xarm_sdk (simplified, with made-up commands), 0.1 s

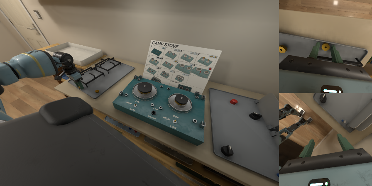R 366 -329 219, 0 1 -100, 87 -50 -1, 76. L 344 682 21, 0 1 -100, 1 100 1, 37. Base. Head 34 46. Camera 163 45 472, 58 38 -72, 55 -83 0
right.set_servo_cartesian([365.8, -328.8, 219.3, -179.4, -0.4, 60.2])
right.set_gripper_position(591)
left.set_servo_cartesian([343.5, 682.4, 20.8, 179.5, -0.2, 179.3])
left.set_gripper_position(288)
base.move(0.0, 0.0, 0.0)
head.move(33.6, 46.0)

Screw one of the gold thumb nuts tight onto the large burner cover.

right.set_servo_cartesian([365.4, -328.7, 219.4, -179.5, -0.4, 60.2])
left.set_servo_cartesian([343.1, 681.8, 17.7, 179.5, -0.1, 179.3])
base.move(0.1, -0.1, 0.0)
